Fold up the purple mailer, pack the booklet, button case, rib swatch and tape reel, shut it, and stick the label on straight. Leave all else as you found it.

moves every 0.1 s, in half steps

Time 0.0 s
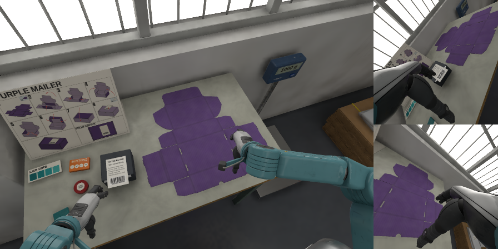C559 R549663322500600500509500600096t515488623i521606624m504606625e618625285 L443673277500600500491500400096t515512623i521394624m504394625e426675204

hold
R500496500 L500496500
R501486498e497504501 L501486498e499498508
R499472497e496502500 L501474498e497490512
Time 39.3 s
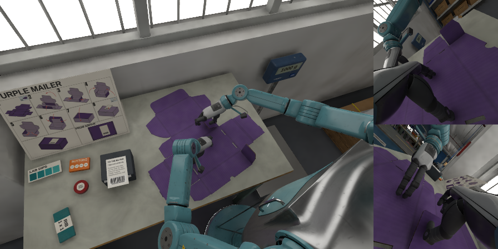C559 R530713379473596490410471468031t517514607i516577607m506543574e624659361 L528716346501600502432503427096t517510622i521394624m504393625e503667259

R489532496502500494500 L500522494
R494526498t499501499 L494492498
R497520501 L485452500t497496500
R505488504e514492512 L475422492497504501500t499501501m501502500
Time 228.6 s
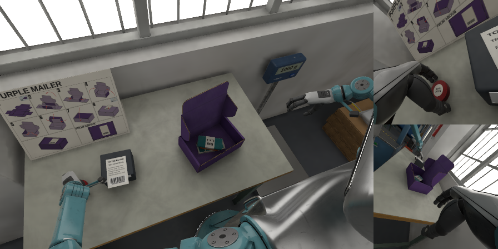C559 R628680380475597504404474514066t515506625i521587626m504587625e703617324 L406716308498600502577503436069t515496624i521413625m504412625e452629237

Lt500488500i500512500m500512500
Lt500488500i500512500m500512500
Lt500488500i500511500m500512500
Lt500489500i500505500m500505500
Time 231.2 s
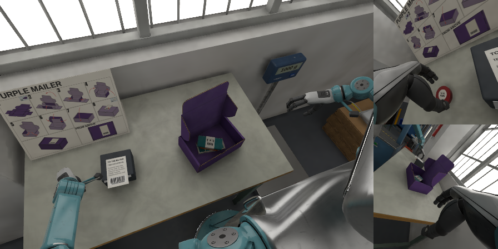C559 R628680380475597504404474514066t515506625i521587626m504587625e703617324 L406706308498600502577503436067t515493625i521412626m504412625e451622233

L491470490
L491468490
L491470490
L489470489
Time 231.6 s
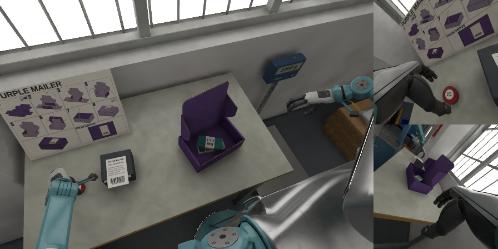C559 R628680380475597504404474514066t515506625i521587626m504587625e703617324 L404699306498600502577503436076t515499624i521408626m504408625e451618231

L491470490
L491470490
L492470488
L492472488
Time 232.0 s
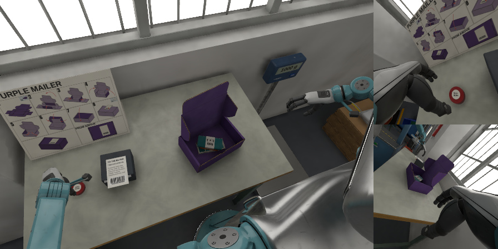C559 R628680380475597504404474514066t515506625i521587626m504587625e703617324 L402694304497600502577503436076t515499624i521408626m504408625e451614228

L494482493
hold
hold
hold
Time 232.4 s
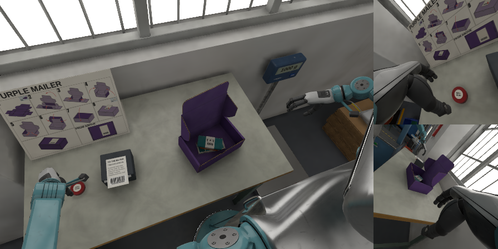C559 R628680380475597504404474514066t515506625i521587626m504587625e703617324 L401691303498600502577503436076t515499624i521408626m504408625e451612227

L506542513t500499500
L510584523t500494500i500503500m500502500
L510596523t500498500i500501500
L507584516t500496500i500502500
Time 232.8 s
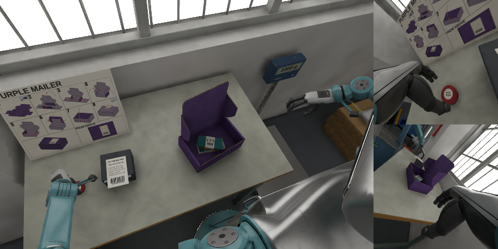C559 R628680380475597504404474514066t515506625i521587626m504587625e703617324 L403706307498600502577503436071t515496624i521410626m504409625e451621233

L504570506t500489500i500507500m500505500
L501558503t500498500i500501500m500501500
L500534500t500503500
L500512500t500506500
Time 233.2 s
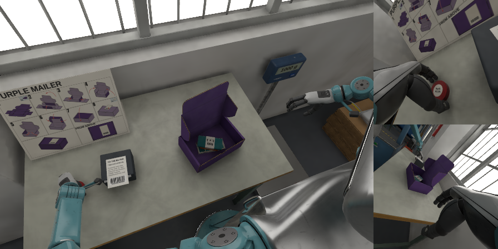C559 R628680380475597504404474514066t515506625i521587626m504587625e703617324 L403716307498600502577503436066t515492625i521411626m504411625e452629237

Lt500505500
Lt500499500i500501500m500503500
Lt500492500i500507500m500509500
Lt500489500i500510500m500512500
Li500510500m500512500
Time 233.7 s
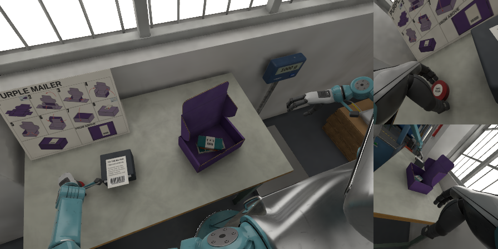C559 R628680380475597504404474514066t515506625i521587626m504587625e703617324 L403716307498600502577503436062t515492625i521415626m504416625e452630237

Lt500490500i500511500m500511500
Lt500490500i500505500m500505500
Lt500502500i500506500m500499500
Lt500494499i500505499m500503499
Lt501486498i500510498m500506498
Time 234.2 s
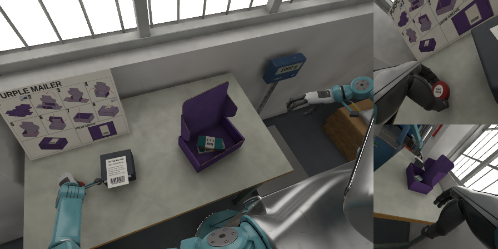C559 R628680380475597504404474514066t515506625i521587626m504587625e703617324 L403716307498600502577503436048t515488625i521425626m504425626e452629237

Lt501477496i499513497m500508498
L500498500
L500470500t502476496i499514497m500508498
L497438501
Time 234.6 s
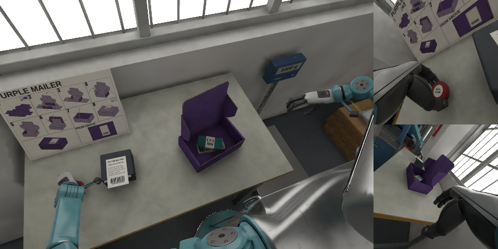C559 R628680380475597504404474514066t515506625i521587626m504587625e703617324 L403712307498600502577503436046t515487624i521426625m504426625e452628236

L498420499m501509498
L501422498
L500422500
L499428502
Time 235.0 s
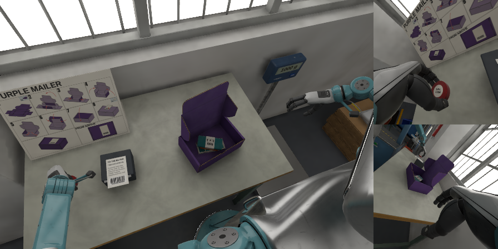C559 R628680380475597504404474514066t515506625i521587626m504587625e703617324 L403695307497600502577503436046t515487624i521426625m504426625e451618231

L502456501
L502484501
hold
hold
B500499501
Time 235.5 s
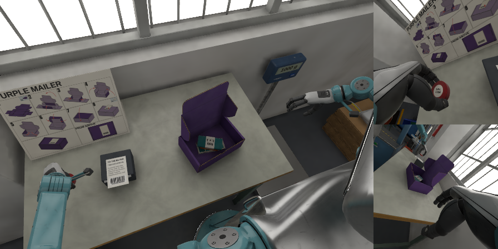C559 R628680380475597504404474514066t515506625i521587626m504587625e703617324 L403691307498600502577503436046t515487624i521426625m504426625e451615230

B497495511
B493488528
B489482544
B487478553
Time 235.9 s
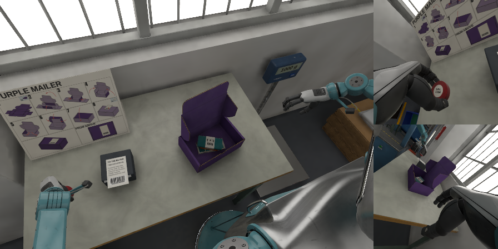C559 R623680382475597502404474507066t515506625i521587626m504587625e703617332 L405692292498600502581503442046t515487624i521426625m504426625e459615218

B488478551
B491482541
B495490523
hold
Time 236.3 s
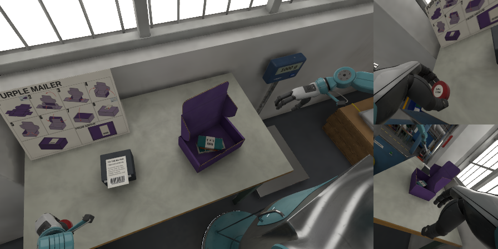C559 R616680384474597499403474495066t515506625i521587626m504587625e701617345 L411691268497600502588503453046t515487624i521426625m504426625e473615202

hold
hold
hold
hold
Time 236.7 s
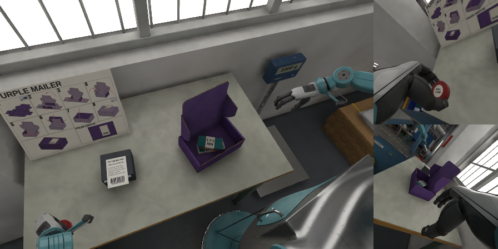C559 R616680384474597499403474495066t515506625i521587626m504587625e701617344 L410691269497600501588503452046t515487624i521426625m504426625e472615202

hold
hold
L541496516500512500500
L584492533500524500500
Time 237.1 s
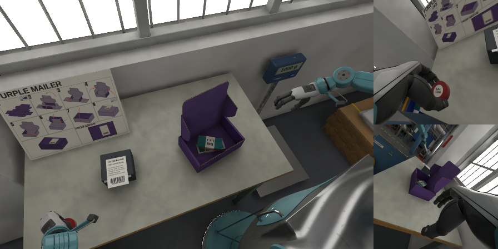C559 R616680384474597499403474495066t515506625i521587626m504587625e701617344 L416691271497600502585503447046t515487624i521426625m504426625e473614201

L601494543500530500500
L599496544500532500500
L596498545501534498500
L597498547501534498500
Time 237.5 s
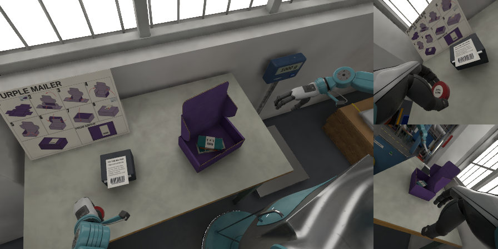C559 R616680384474597499403474495066t515506625i521587626m504587625e701617344 L435690279497600502572503431046t515487624i521427625m504426625e474611199

L597500549500536500500
L597500549498538499500
L595500549499538497500
L595500549501538498500
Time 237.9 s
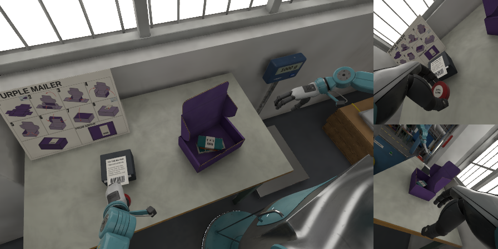C559 R616680384474597499403474495066t515506625i521587626m504587625e701617344 L458690291498600502548503412046t515487624i521427625m504426625e473614201

L597498549501538498500
L597496549500536500500
L596496547500536500500
L596494547501534498500
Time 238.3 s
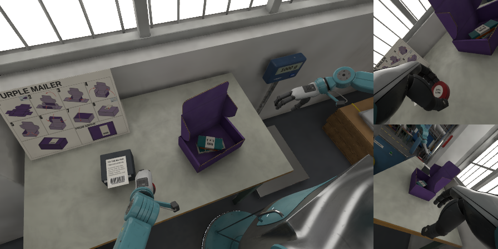C559 R616680384474597499403474495066t515506625i521587626m504587625e701617344 L479689301499600503522503403046t515487624i521427625m504426625e472622206

L596494547501532498500e495542545
L596492547500532500500
L596490547500528500500
L595488549501524498500
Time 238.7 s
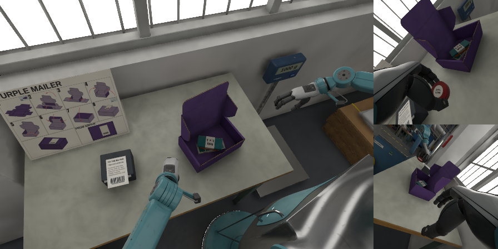C559 R616680384474597499403474495066t515506625i521587626m504587625e701617344 L500687312500600503500503400046t515487624i521427625m504426625e471632217

L594488550501522498500
L593488552500518500500
L591488558500514500500
L586490565500510500500e526540601
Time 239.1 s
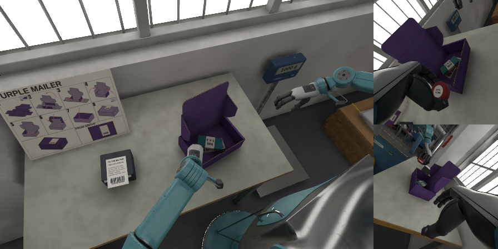C559 R616680384475597499403474495066t515506625i521587626m504587625e701617344 L519685324500600503488503401046t515487624i521427625m504426625e474643235

L577496572500506500500e534534604
L567502581501504498500e541530602
L557510589e546526596
L547516594e551518589
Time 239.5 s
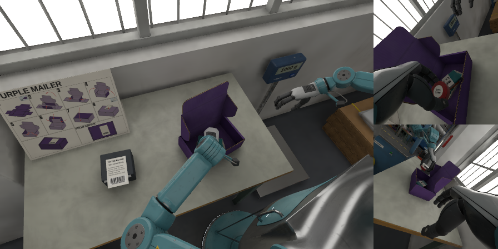C559 R616680384475597499403474495066t515506625i521587626m504587625e701617344 L533686341501600502485502401046t515487624i521427625m504426625e483650257

L534524598502500501500e552510581
L526526592
L514518557
L503506520
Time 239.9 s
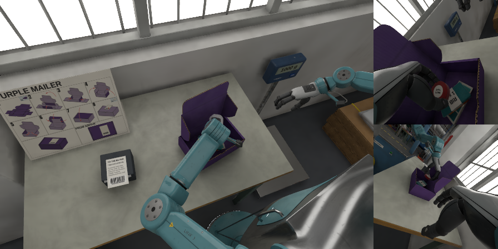C559 R616680384474597499403474495066t515506625i521587626m504587625e701617344 L538690357501600502485502401046t515487624i521427625m504426625e492651272

hold
hold
hold
hold
L500534500
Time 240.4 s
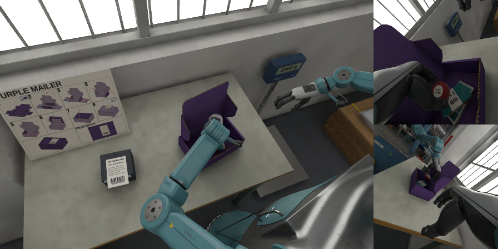C559 R616680384474597499403474495066t515506625i521587626m504587625e701617344 L538690357501600503485503401046t515487624i521427625m504426625e492651272

L500566500
L500566500
L500548500
L500536500t500477496
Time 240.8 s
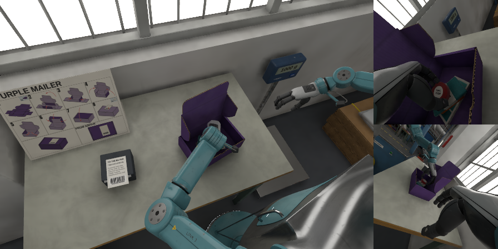C559 R616680384474597499403474495066t515506625i521587626m504587625e701617344 L538702357501600503485503401045t516487624i521427625m504426625e495656269

L501530498t500483497i500509498m500507498
L500516500t500494500i500503500m500502500
Lt500501500i500499500m500499500
Li500498500
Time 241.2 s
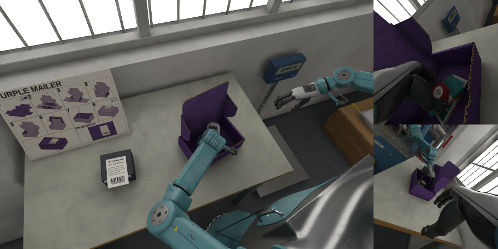C559 R616680384474597499403474495066t515506625i521587626m504587625e701617344 L538706357501600503485503401047t515488624i521427626m504425626e496657269

Lt500501500i500498500m500498500
Lt500502500i500498500m500497500
Lt500505500i500493500m500492500
L500502500t500507500i500490500m500490500
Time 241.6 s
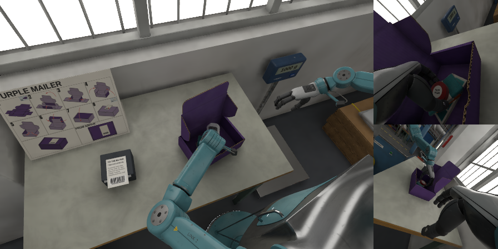C559 R616680384474597499403474495066t515506625i521587626m504587625e701617344 L538706357501600503485503401054t515491624i521423625m504421626e496657269

Lt500504500m500493500
Lt500499500
Lt500498500
hold
Lt500499500
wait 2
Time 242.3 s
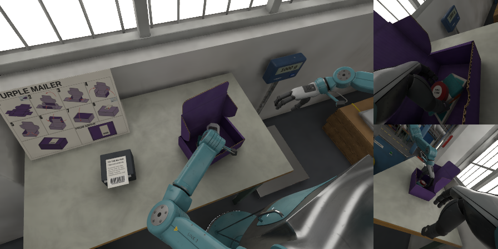C559 R616680384474597499403474495066t515506625i521587626m504587625e701617344 L538707357501600503485503401063t515493624i521415625m504414626e496657269

L500466500t500502500i500497500m500497500
L500432500
L500418500
L500424500e483466517
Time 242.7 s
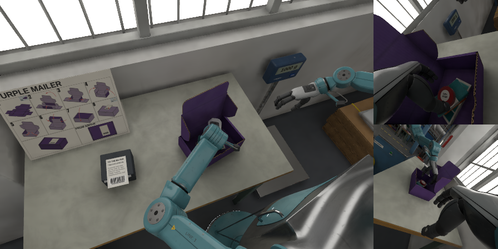C559 R616680384474597499403474495066t515506625i521587626m504587625e701617344 L538695357501600503485503401067t515494624i521412625m504412626e494654270

L498452499
hold
hold
hold
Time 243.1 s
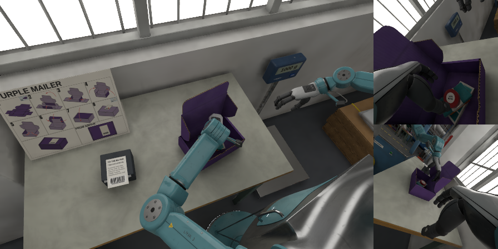C559 R616680384474597499403474495066t515506625i521587626m504587625e701617344 L538689357501600503485503401068t515494624i521412625m504412626e492651272

R468472489500506500500t500505500i500495500m500494500 L502488468506512496500t500499500i500501500m500501500
R433442480500512500500t500510500i500490500m500489500 L503480434514524491500
R416428473500514500500t500511500i500489500m500488500 L491480419518528488500
R418430474500514500500t500510500i500489500m500488500 L482484422517528490500
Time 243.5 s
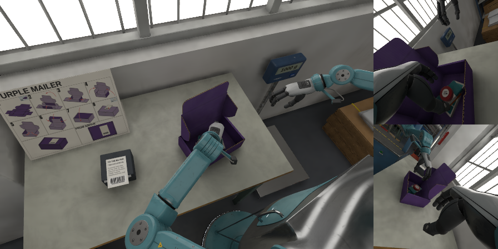C559 R602669380475597501403475503046t515515625i521577626m504576625e700617346 L537685344508599513470514406066t515494624i521413625m504412626e485651259

R419434476498516499500t500510500i500494500m500495500 L472490429515530489500
R419432476498520499500t500508500i500494500m500495500 L464494434516530487500
R418432474500522500500t500506499i500493499m500497499 L456498437516528487500
R420432474500522500500t500501500i500497500m500498500 L455502441516528487500
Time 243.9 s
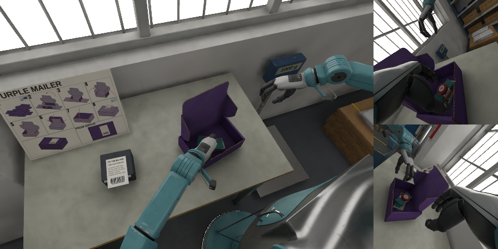C559 R587656375476597504404476515031t515523625i521570626m504570625e691622353 L531684332518596521454527415066t515494624i521413625m504412626e475644239

R420436479498522499500t500506499i500495499m500498500 L454508458515528489500
R418440480498524499500t499500500i500502500m500500501 L451516476515526489500
R413442480498528499500t499500500 L449524493515526489500e509518478
R410444482500530500500t500498500 L447528503518528488500
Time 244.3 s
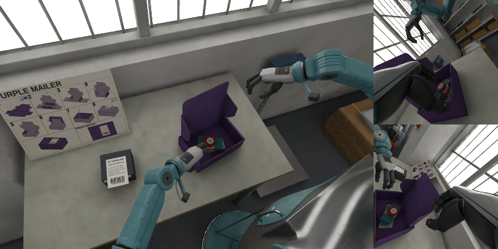C559 R567641371478597507409477534029t515525624i521569625m504570626e671626364 L520688326532591527440542431066t515494624i521413625m504412626e473641230

R405450486501530498500 L448532512518528488500
R400458490499532497500m500500499e362478529 L447536520520528488500
R398470496499532497500 L447540526518528488500
R396480502500532500500 L448538529517528490500
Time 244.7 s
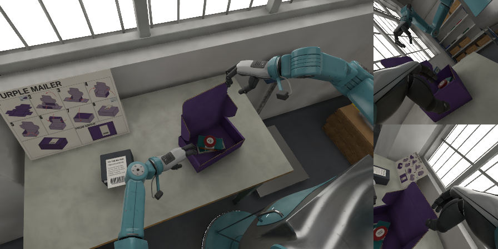C559 R546633369482598512419479555030t515525624i521570625m504570625e641622371 L509695330547583531433556452066t515494624i521413625m504412626e479651237

R393490509500530500500 L467524519511518494500
R393498513500526500500
R393506515500520500500
R398510518502516501500
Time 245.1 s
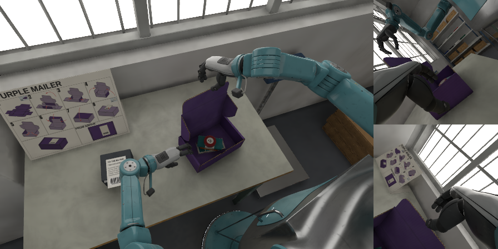C559 R523633372485598514430480569030t515525624i521570625m504570625e616618366 L506697332550581531432559457066t515494624i521413625m504412626e482653245

R435510513
R476506506500502500500
hold
hold
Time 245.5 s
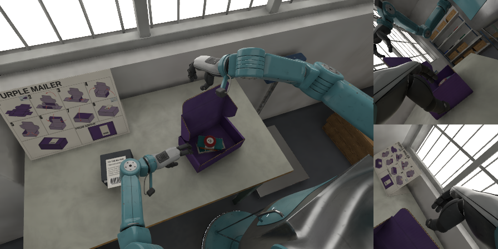C559 R517633373486598515432480570030t515525624i521570625m504570625e608617363 L506697332550581531432559457066t515494624i521413625m504412626e482653245

hold
hold
R501500503
R500500504
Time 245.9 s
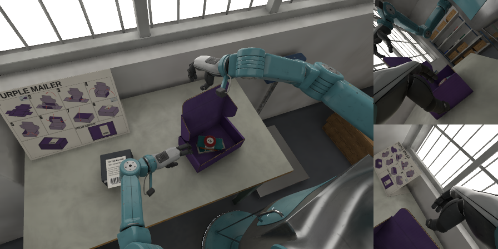C559 R517634373486598515432480570030t515525624i521570625m504570625e608617363 L506697332550581531432559457066t515494624i521413625m504412626e482653245

hold
hold
hold
R503518493502500501500 L500512500
R507536488503500503500e516520504 L502522501
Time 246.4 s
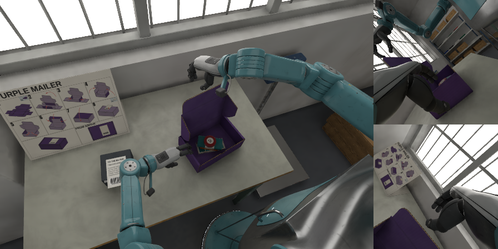C559 R517634374486598515432479570030t515525624i521570625m504570625e609618363 L506697332550581531432559457066t515494624i521413625m504412626e482654245

R508544486503500503500 L504526501
R510540487503500503500t500502500i500498500m500498500 L502526501
R507528488t500504500i500496500m500496500 L500526500
R502514494502500501500i500496500 L502524501
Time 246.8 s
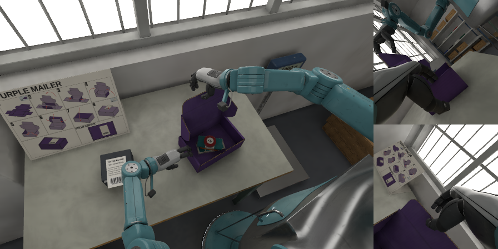C559 R519643370483597517432476570027t515526624i521568625m504568625e612623363 L507703332550580531432559457067t515494624i521413625m504411625e484656247

R501508498502500501500t500504500i500495500m500496500 L503518499
R501506498t500503500i500495500m500496500 L503516499m500503500
R503506499t500503500i500495500m500496500 L504514500497500503500m500505500
R503506499501500503500t500503500i500495500m500496500 Li499502500m500506500
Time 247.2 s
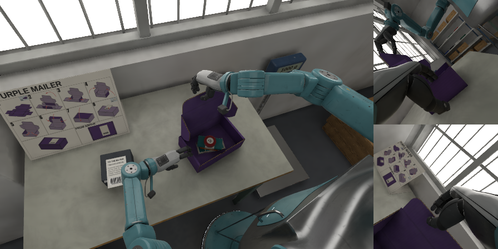C559 R519644370483597518432475569017t515530624i521562625m504563625e612624363 L506704332551580533432561458069t515493624i521411625m504409625e485656247

R503506499t500503500i500495500m500496500 Lm500506501
R501506498t500503500i500495500m500496500 Lm500507501
R501506498502500501500t500504500i500495500m500496500 Li500502500m500508501
R501506498i500495500m500496500 Li500503500
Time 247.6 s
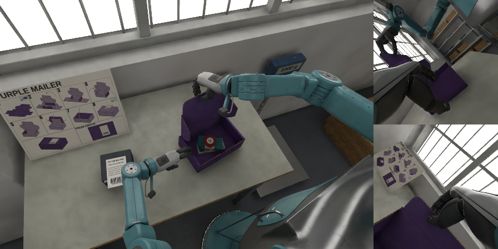C559 R520645369481596519433473569008t515534624i521556626m504558625e613625363 L506704332551579533432561458068t515493624i521412625m504409625e485656247

R503506499t500504500i500495500m500496500 Lm500509501
R503506497501500503500t500504500i500495500m500496500
R512508481508500507500t499500500i500499499m500495500 Lm500509501
R522508466514500512500i500497499m499500500 Lm500510501
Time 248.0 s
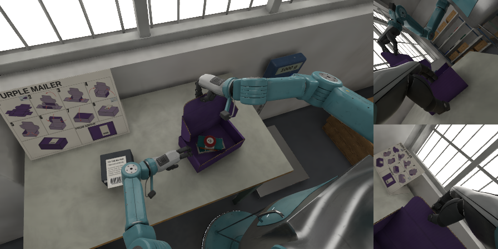C559 R521646367479595522434469568002t516537624i521554627m504553625e615627363 L507703332551579533433561458067t515493624i521413625m504410625e485656247

R528510457517500516500t501512496i499488495m500498498 Li500502501m500510500
R530512458517500517500t503527489i499483492m500494496e523524503 Lm500510500
R527514464519500518500t505536482i498479489m501491495e522524500 Lm500511500
R523516468520500519500e519528495 Li500501500
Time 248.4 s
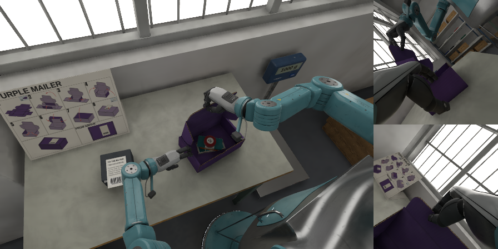C559 R526647359468589532438455564000t515537624i518550625m504550623e619633364 L507703332551579533433561458067t515493624i521413626m504410626e485657247

R521520474522500522500t505534483i501477488m501494497e518532492 Lm500511499
R516524476523500522500t504531484e518534492 Lm500512499
R510528485523500522500t503530485m500491496e517536490 Li501500500
R505536493523500522500e518536488 Li500499500
